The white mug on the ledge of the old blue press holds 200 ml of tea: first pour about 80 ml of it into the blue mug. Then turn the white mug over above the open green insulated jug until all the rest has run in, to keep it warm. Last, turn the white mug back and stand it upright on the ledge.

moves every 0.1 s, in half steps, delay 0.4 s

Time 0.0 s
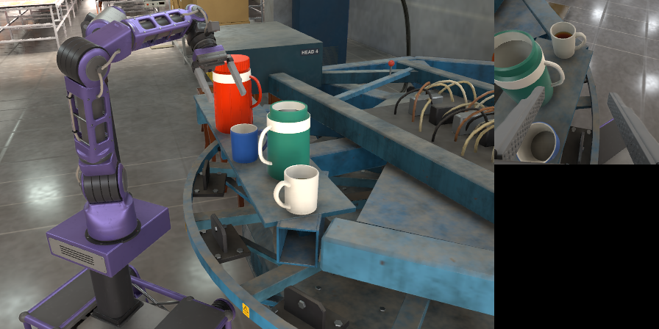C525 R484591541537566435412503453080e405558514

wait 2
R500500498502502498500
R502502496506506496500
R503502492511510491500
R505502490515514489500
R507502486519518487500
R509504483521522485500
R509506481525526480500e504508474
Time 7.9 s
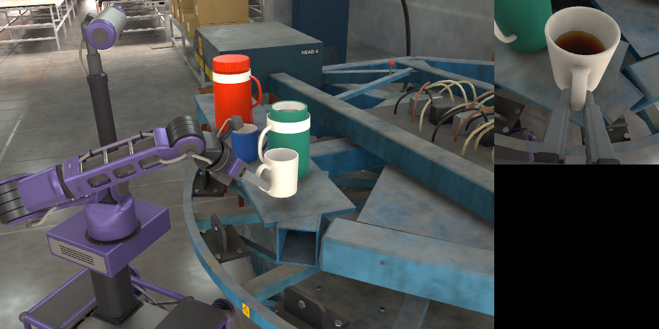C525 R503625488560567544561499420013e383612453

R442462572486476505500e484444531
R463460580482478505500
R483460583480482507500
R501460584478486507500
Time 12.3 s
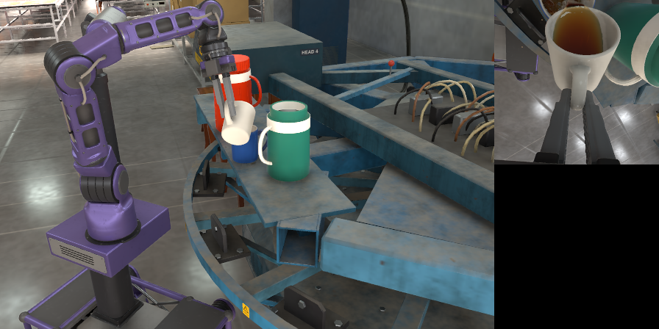C525 R484602535517594471590473467013e399560507

R497512490530500492500
R497516486538500492500
R497516490540500492500
R498510492540500492500
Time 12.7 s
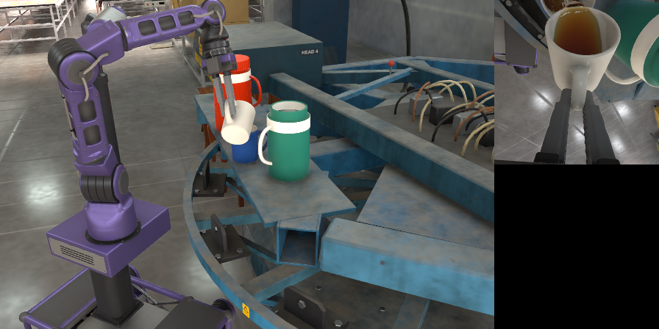C525 R484601535516593468591473468013e400559511

R498504492538500492500e483542425
R495498490536500492500
R493492480536502492500
R486480461533502490500
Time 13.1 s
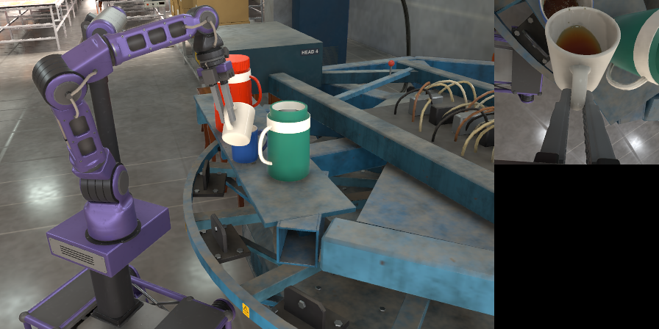C525 R484605533522597494589478461013e396564496

R484468443527500490500
R490456429521500491500e479544455
R499452422515502491500e490532467
R513448421507504492500e503514486
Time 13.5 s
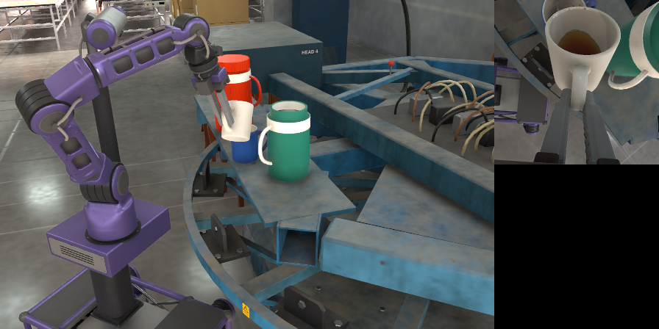C525 R482604529527594520588484455013e392574481

R530448428499506490500e514496503
R547452445491510491500e527480516
R560460462487514491500e538468528
R575468485482516493500e547458543
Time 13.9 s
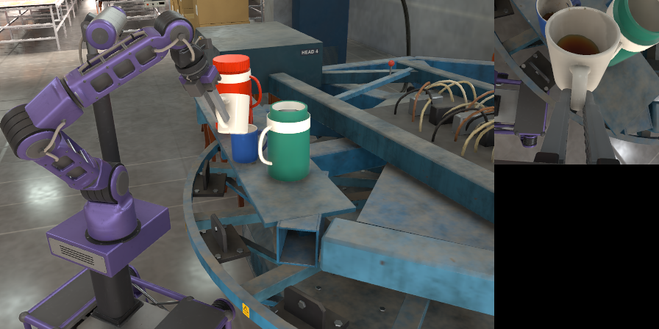C525 R481595514533588532587485452013e387583471

R582474501480518493500e554452557
R577480517478518495500e552452563
R565486522478518497500e548458563
R548490523480514499500
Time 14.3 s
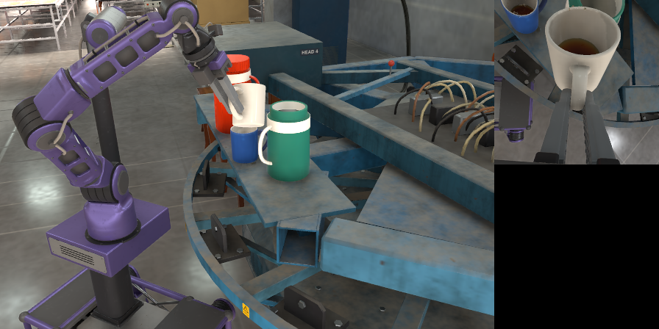C525 R492586503541588523582477447013e392580474

R529492518482508501500
R513494511488506501500
R506494506494504498500
R502496502498500498500
